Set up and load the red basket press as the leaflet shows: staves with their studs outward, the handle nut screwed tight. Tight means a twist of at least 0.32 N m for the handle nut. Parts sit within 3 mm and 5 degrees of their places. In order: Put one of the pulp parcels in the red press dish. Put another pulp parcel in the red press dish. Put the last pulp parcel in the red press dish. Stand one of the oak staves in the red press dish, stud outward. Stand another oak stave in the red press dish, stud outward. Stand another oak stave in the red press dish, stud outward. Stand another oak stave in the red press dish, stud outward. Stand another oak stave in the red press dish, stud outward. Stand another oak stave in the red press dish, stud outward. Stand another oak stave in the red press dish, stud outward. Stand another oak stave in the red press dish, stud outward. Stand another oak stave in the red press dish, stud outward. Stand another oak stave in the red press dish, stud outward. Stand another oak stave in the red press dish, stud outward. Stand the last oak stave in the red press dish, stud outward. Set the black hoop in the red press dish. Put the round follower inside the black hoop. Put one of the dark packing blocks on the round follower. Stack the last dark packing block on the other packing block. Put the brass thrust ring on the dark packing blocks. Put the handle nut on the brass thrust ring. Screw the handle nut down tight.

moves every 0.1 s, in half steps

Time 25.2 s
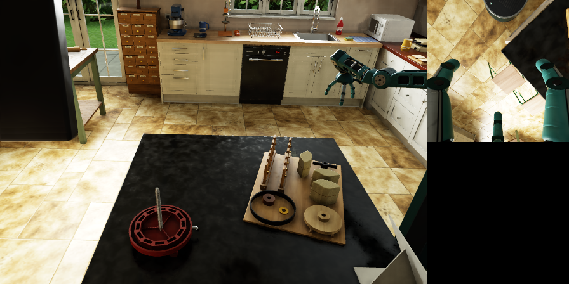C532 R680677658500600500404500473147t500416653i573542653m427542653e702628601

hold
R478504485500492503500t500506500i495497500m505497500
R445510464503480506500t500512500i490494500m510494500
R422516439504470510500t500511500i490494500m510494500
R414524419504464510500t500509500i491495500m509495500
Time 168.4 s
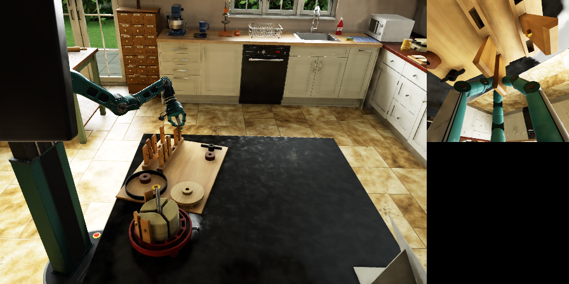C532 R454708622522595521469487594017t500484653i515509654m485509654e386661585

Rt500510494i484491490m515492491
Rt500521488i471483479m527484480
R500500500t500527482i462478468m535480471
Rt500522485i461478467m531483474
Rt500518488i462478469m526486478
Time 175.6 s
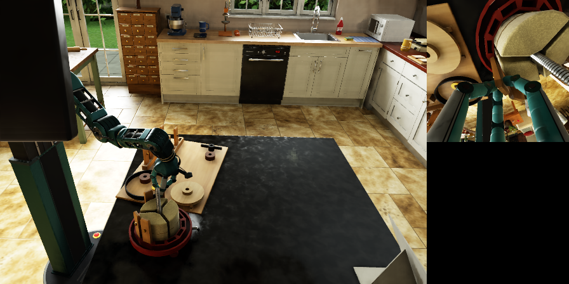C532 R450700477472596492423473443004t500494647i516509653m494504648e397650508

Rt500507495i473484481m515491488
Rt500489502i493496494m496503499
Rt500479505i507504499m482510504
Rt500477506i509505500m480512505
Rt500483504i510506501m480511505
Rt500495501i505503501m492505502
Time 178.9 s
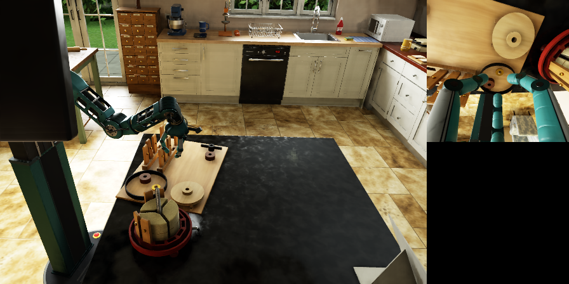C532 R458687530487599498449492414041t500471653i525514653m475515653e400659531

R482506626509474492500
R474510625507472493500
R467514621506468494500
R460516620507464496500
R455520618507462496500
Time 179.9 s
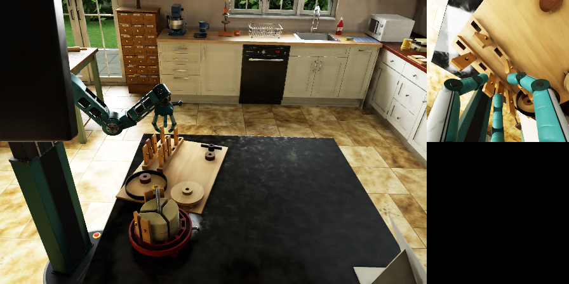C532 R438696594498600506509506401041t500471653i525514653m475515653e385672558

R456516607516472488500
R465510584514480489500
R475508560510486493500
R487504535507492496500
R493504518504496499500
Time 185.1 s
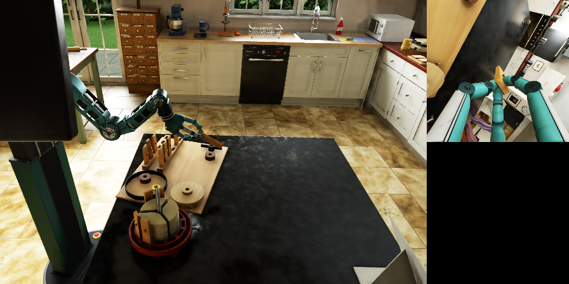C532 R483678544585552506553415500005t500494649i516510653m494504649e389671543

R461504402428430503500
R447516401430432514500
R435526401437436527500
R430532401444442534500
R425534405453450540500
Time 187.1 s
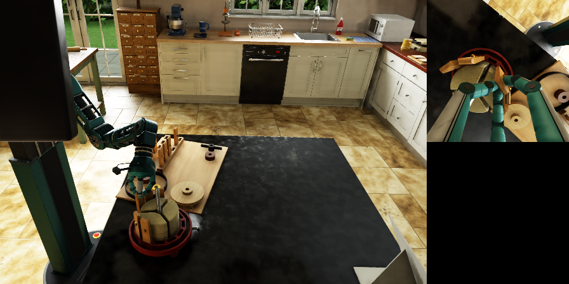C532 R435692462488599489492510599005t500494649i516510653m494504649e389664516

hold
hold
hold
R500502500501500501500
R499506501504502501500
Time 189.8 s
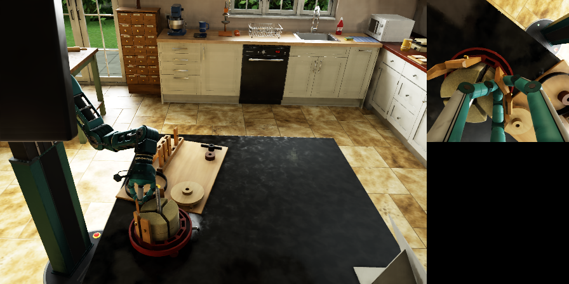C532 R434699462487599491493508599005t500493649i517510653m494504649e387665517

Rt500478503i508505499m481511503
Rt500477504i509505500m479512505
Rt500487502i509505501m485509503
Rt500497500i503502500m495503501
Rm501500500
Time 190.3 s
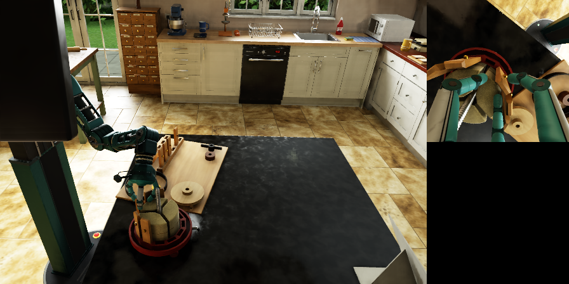C532 R434700462487599491493508599044t500469653i525515652m473516653e387665517

Rt500502500
hold
hold
hold
R500494500
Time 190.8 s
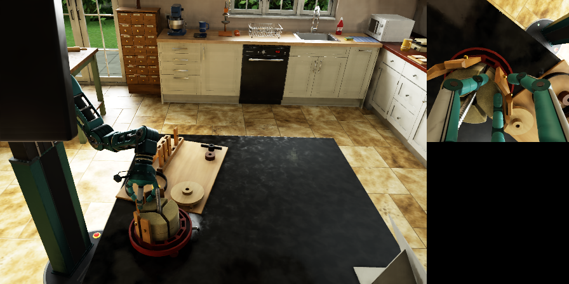C532 R434700462487599491493508599041t500471653i525515652m475514653e387665517

R499484501
R499476501
R501474501
R501476501
R503478503501502499500
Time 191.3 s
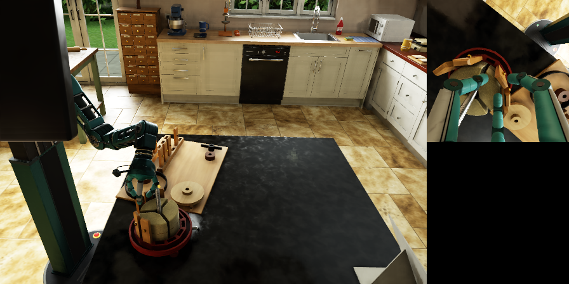C532 R434694462487599491494508599041t500471653i525515652m475514653e389664516

R504480507500506497500
R507484510500508494500
R507490513500510492500
R510494513500510489500
R514494517500514486500
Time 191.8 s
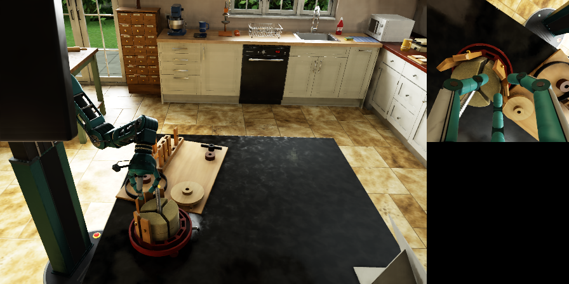C532 R436691465493599492501508600041t500471653i525515652m475514653e389664517

R521492524500520480500
R533488535501530469500
R549484550502544453500
R563476562505558439500
R570470566510566429500
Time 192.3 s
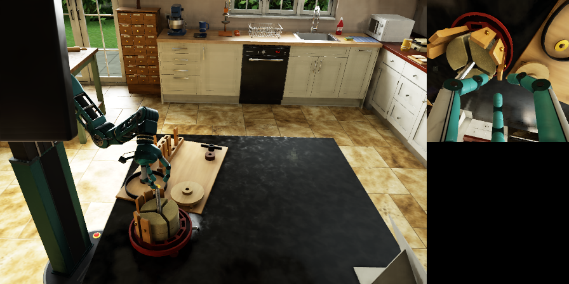C532 R450686477531595489541497591041t500471653i525515652m475514653e389666522

R571462562516568424500
R567460561521566424500
R563456556525566423500
R557454553531564426500
R551454553538562427500
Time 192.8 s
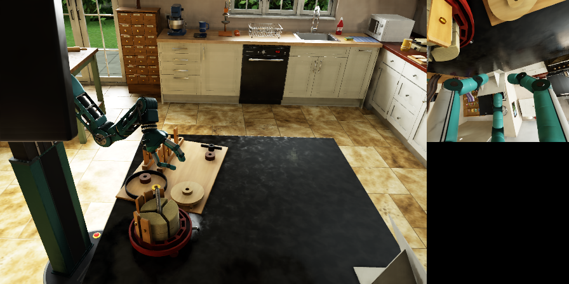C532 R468674492575560473565442549041t500471653i525515652m475514653e387670531

R541460554547560430500
R527470554552562436500
R515484555560564445500
R500502558567562455500
R486518561571564464500
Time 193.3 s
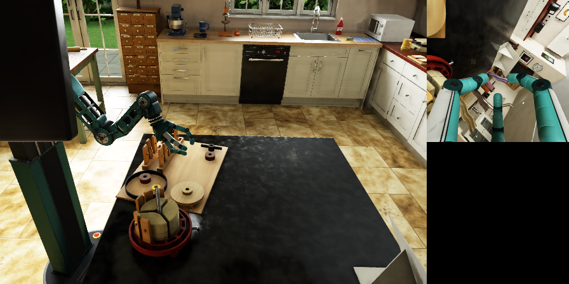C532 R473669507578540452533408477041t500471653i525515652m475514653e385673538

R473534565575566474500
R461548569578566486500
R449558571576568496500
R438564574575568506500
R429564577570568515500
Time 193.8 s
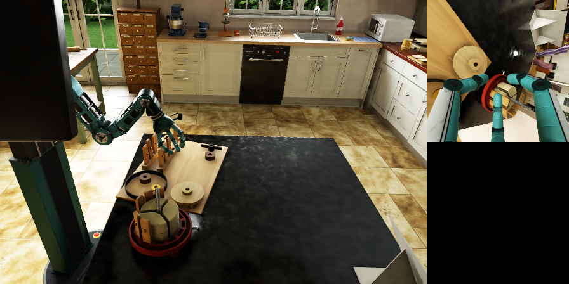C532 R459684526548571449492445417041t500471653i525515652m475514653e381676543

R425562578566568520500
R429556585566570522500
R436548592566572522500
R446538594563568522500
R460526586556558521500
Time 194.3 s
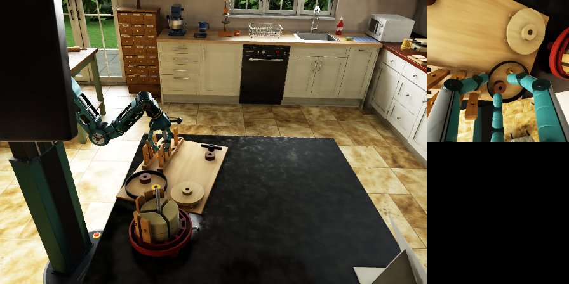C532 R442697551508598483443490418041t500471653i525515652m475514653e375679546

R475516566544544516500
R488510542528526509500
R495504521514512503500
hold
R500500500501502501500
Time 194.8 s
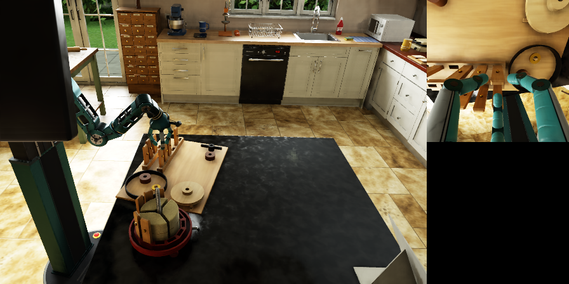C532 R439699559500600500431500428041t500471653i525515652m475514653e373680546

hold
hold
hold
R497520500t500505500i496498501m505497500
R496540501500500497500
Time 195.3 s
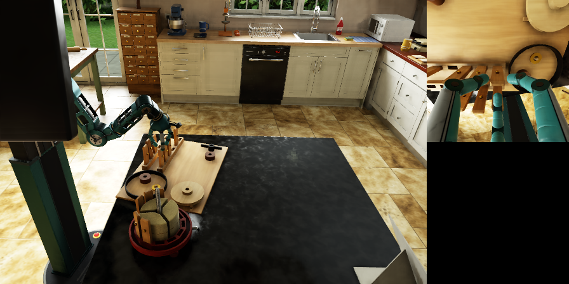C532 R439702559500600500430500428037t500473653i524514653m477513653e372680546

R496542501t500506500i496498500m505497500
R497532500t500506500i495497500m505497500
R500520500t500505500i495497500m505497500
R500512500t500506500i495497500m505497500
Rt500505500i495497500m505497500
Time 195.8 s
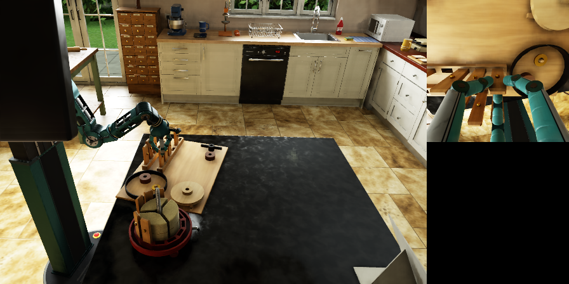C532 R438708559501600500430500428020t500482653i517510653m484509653e368682546

Rt500505500i495497500m505497500
Rt500501499i497498499m501499499
R500500500t500511495i486492492m515491491
Rt500522487i473485480m529484479
Rt500528481i467481472m537479468
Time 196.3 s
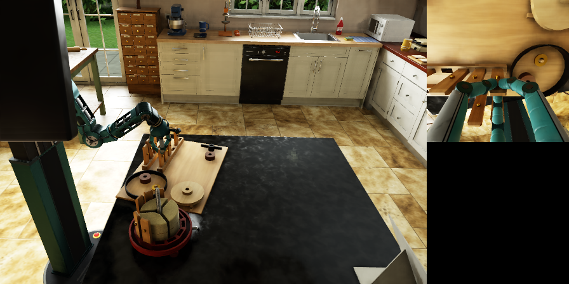C532 R438708559501600500430500428007t500491649i508504649m484509653e368682546

Rt500524483m537479469
Rt500520486i474485477
R500496500500502500500t500519487
R501492501
R501484501500500500500
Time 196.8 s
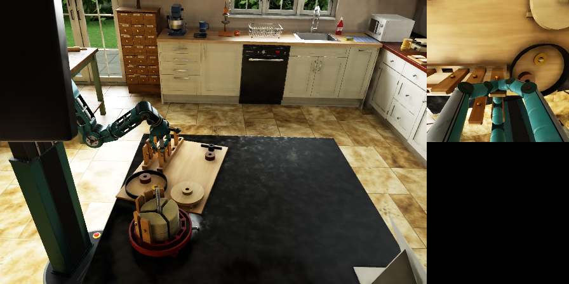C532 R438707559500600500430500429005t500494648i507504648m484509653e368682546

R500474500
R501460499
R501452499
R500458500
R500472500
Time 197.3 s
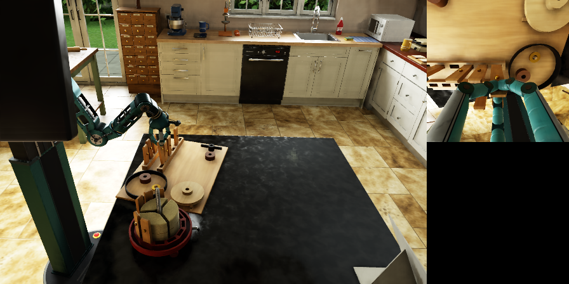C532 R438697559500600500430500429005t500494648i506504648m484509653e373680546

R500486500
R500494500
hold
hold
hold
R475500466486490491500
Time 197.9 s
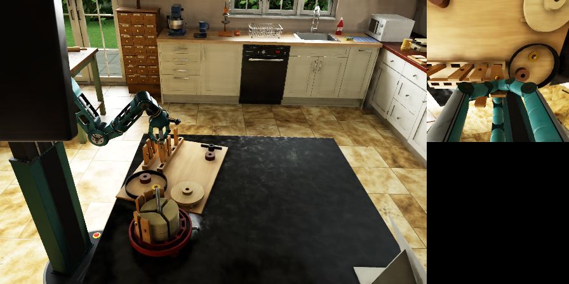C532 R438696559500600500430500429005t500494648i506504648m484509653e374679546

R450498428471480484500
R434488403458470477500
R434478391447460474500
R440476383435452473500
R450480382430448479500
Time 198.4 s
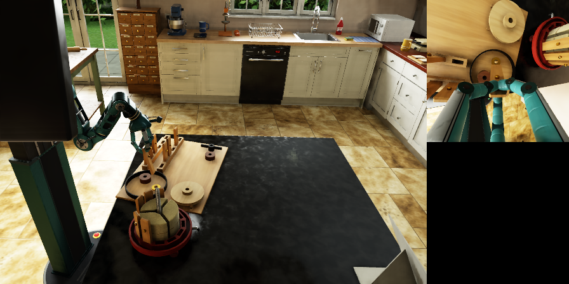C532 R424692534526590465452481414005t500494648i506504648m484509653e356685544

R454498383425442492500
R454516386423438507500
R450522393428438520500
R445518400430438526500
R441514407434438533500
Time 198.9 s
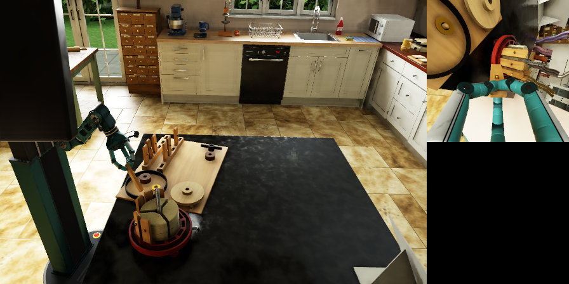C532 R412693504551560439502428431004t500494648i506504648m484509653e335687548

R439510414437438541500
R443502421443436547500
R448496426447436551500
R458484424451436553500
R472464422449432557500
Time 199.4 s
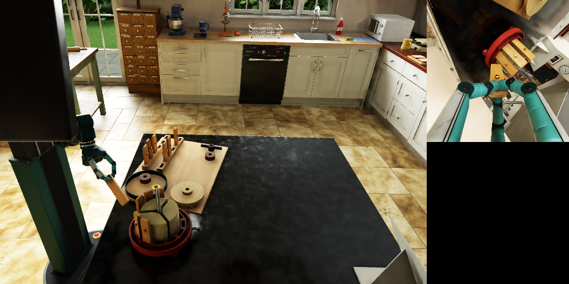C532 R399693486564553444555418484004t500494648i506504648m484509653e334687551

R490452421452426560500
R513450421459424562500
R534468423473424565500
R551508429492428569500
R561532436509430572500
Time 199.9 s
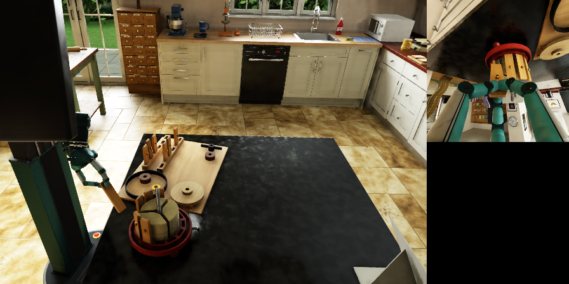C532 R403686465557578473574466558004t500494648i506504648m484509653e355683526

R570528443516430571500
R577510448516430565500
R589496453512436555500
R588492462506448541500
R568502481501470521500
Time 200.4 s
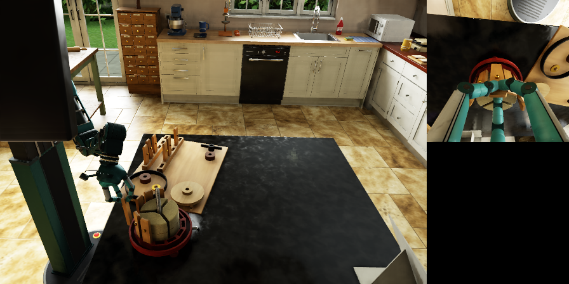C532 R420690453516599505544489589004t500494648i506504648m484509653e381663505

R542514498
R524516505499500499500
R513508504
hold
R501502499
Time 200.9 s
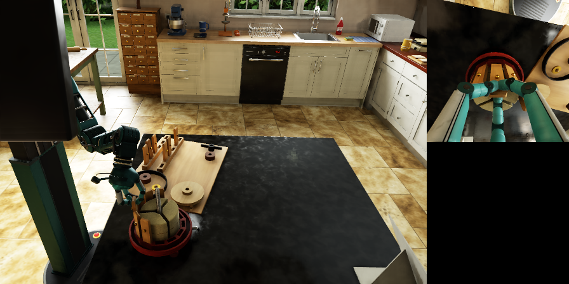C532 R428692452509599506537491592004t500494648i506504648m484509653e385660505

hold
hold
hold
hold
hold
R500502500
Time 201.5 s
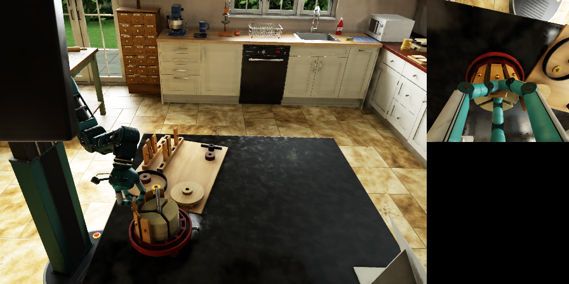C532 R428692452510599506537491592004t500494648i506504648m484509653e385660505

R501506501
R500508503
R499510501
R500512500
R500512500
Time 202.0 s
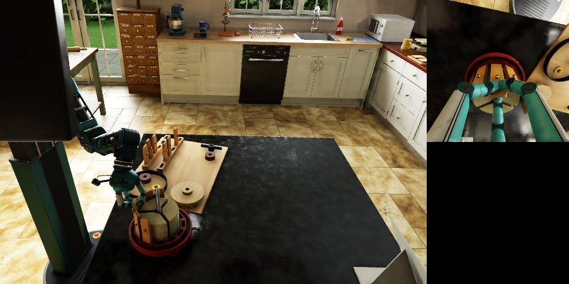C532 R429694452510599506537491592004t500494648i506504648m484509653e384661505

R500512500
R500512500
R499512501
R499510501
R500510500
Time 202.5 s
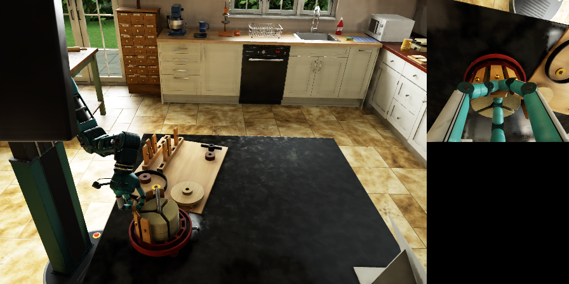C532 R428698452510599506537491592004t500494648i506504648m484509653e384662506

R500512500
R500512500
hold
R500502500
hold
hold
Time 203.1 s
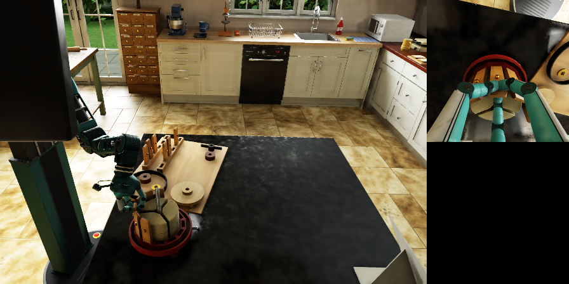C532 R428699452510599506537491592004t500494648i506504648m484509653e383663506

R500502500499498501500t500516489i477487480m536479471
Rt500504496i489494491m524486484
R501502501500500500500t500486503i508505502m503498496
Rt500478504i518511504m492505499
Rt500477505i521512505m491505499
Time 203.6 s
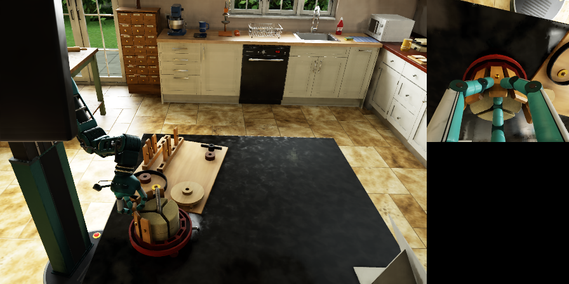C532 R429700452509599506537491593025t500478651i516509650m481511652e383663507

Rt500484503i518510504m490506501
Rt500496501i506504502m496502501
Rt500501500i500500501
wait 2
Rt500501500i499499499
hold
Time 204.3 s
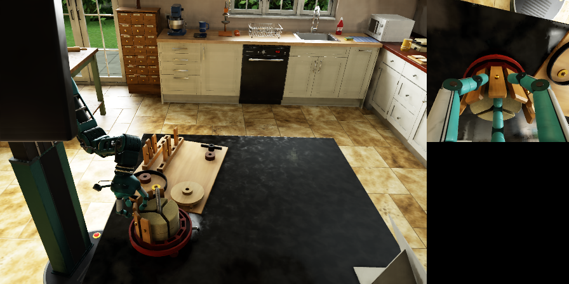C532 R429700452509599506537491593042t500471652i525515653m475515653e383663507

R500494500
R500484500
R500476500
R500474500
R499474501
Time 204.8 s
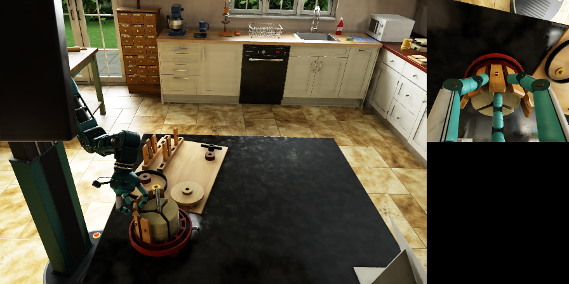C532 R429696452509599506537491593041t500471652i525514652m475515653e384662506

R499476504500498500500
R500480508
R500484514499496501500
R498488521499492501500
R498492527499490501500
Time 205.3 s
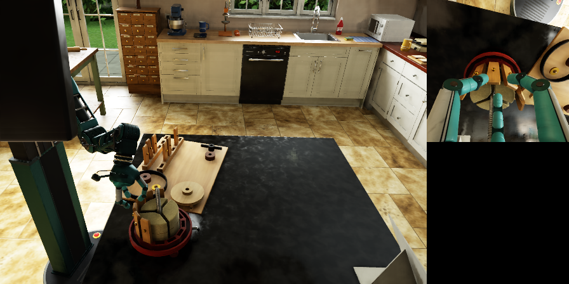C532 R428691454509599505535492594041t500471652i525514652m475515653e384662507

R498492535497488500500
R496488554497484500500
R492488578497476500500
R487488604494466500500
R484490624492458500500
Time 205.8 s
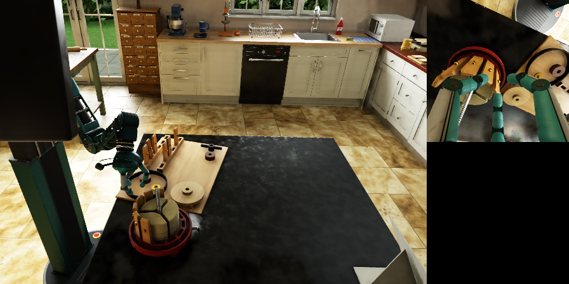C532 R427688472509600503515496599041t500471652i525514652m475515653e381670517

R479494631490454498500
R479498634490450498500
R481504633489448497500
R483508633489446494500
R486512633489444494500
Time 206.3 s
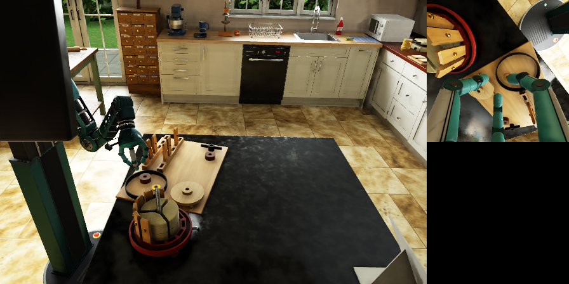C532 R422687506512599496470508595041t500471652i525514652m475515653e368681538

R492514633489444494500
R498516633489444494500
R502518634492444494500
R502520634493444496500
R500522633494446500500
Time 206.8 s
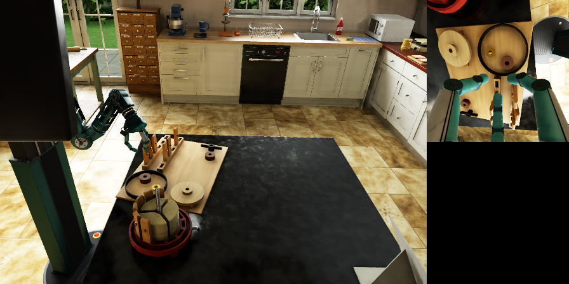C532 R421691541519598493429519567041t500471652i525514652m475515653e352686549

R496522634494448503500
R496524631494450506500
R494526623496452507500
R494524603497460506500
R496516568499474504500
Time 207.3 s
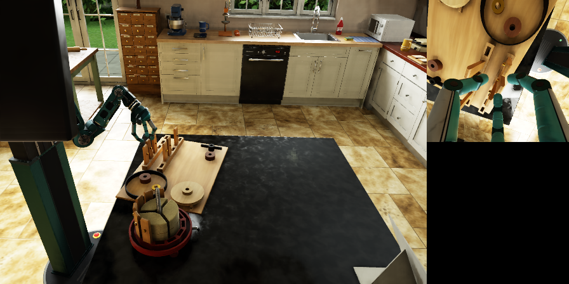C532 R419697573518598494407519530041t500471652i525514652m475515653e350686553

R499510534500486503500
R500504511
hold
hold
hold
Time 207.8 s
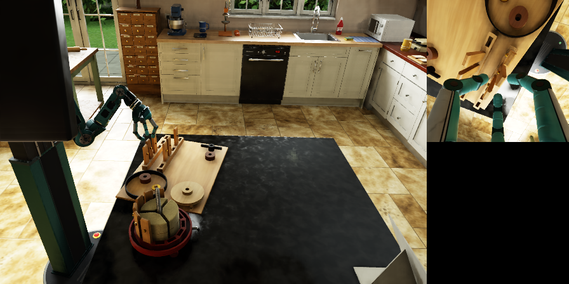C532 R419698577517598495405518524041t500471652i525514652m475515653e350686554

hold
R491512506499502493500t500501500i499500500m502499500
R481522510496502484500t500505499i495497499m506496498
R484526507t500501500i499499500m501499500
R493526501500500494500
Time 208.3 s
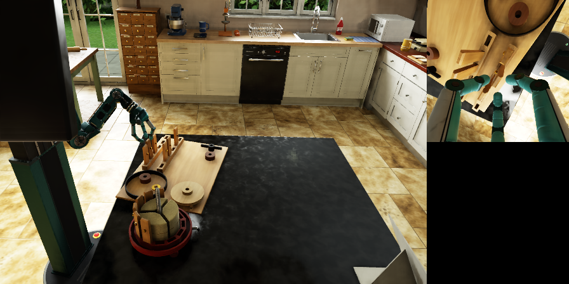C532 R416703579524597493406525525035t500474652i522513652m478513652e344687551

R500528500
R501528501
R501520501
R500510500
hold
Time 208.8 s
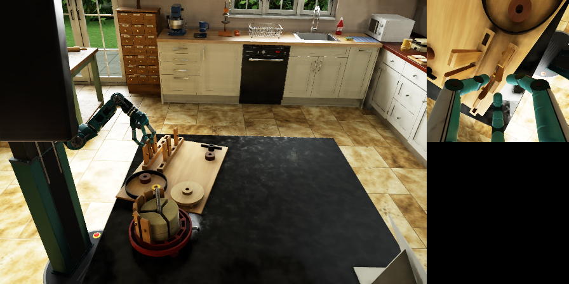C532 R417708579524597494406525525037t500473652i523513652m477514653e342687549

hold
R500500500
hold
Rt500503500i498499500m503498500
Rt500505500i497498500m505497500
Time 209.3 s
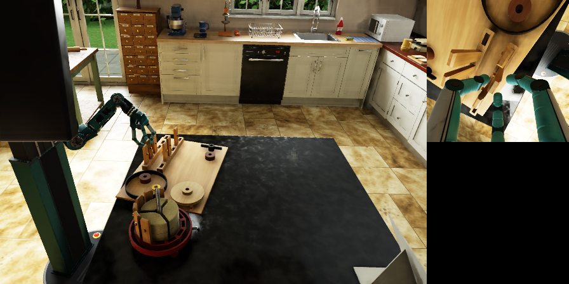C532 R417708579524597494406525525035t500474652i523513652m478513653e342687549

hold
Rt500505500i497498500m505497500
Rt500505500i497498500m505497500
Rt500505500i497498500m505497500
Rt500499500i496498501m505497500
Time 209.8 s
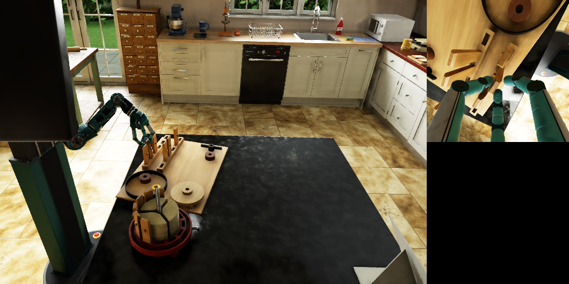C532 R417708579524597494407525525022t500480653i518511652m484509653e342687549

R500500500t500499500m505497500
Ri496498500m505497500
Ri495497500
Ri495497499
Ri495497499
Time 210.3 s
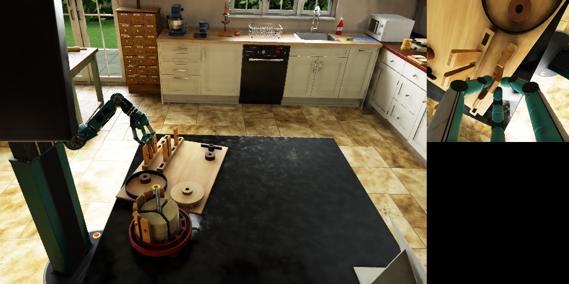C532 R417708579524597494407525525015t500479653i513507653m489506653e342687549

Rt500507497i493496496m509495495
R500498500t500519491i481489486m522487484
R500492500t500528484i471483475m532481472
R500482500t500531481i471484474m532481469
R500474500m531482470
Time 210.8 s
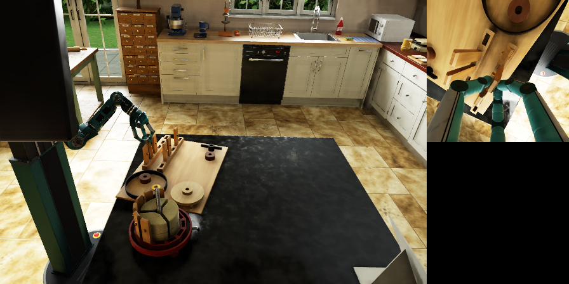C532 R416706579524597494406525525005t500480653i505503648m495503650e342687549

R501462499i473485476m531482471
R503452500
R503458500
R500472500t500530482
R499486499
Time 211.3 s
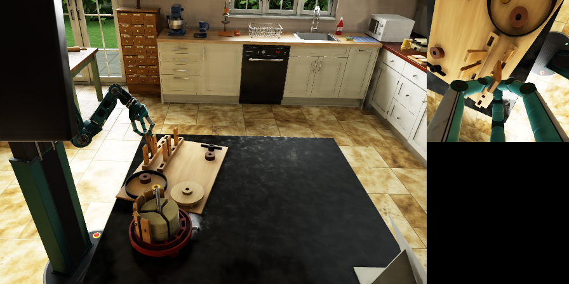C532 R417696579524597494406525525004t500481652i505503648m495503650e347686553

hold
R500498500
hold
hold
hold
R509458489510506502500
